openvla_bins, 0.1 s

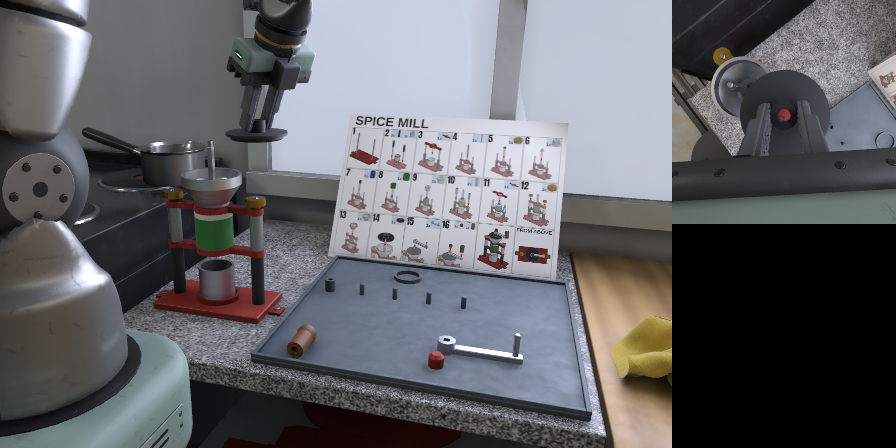R -117 -154 873, -30 74 60, 76 -19 62, 25. Camera 414, 1 -95 -30

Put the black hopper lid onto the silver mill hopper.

113 122 124 128 126 127 0
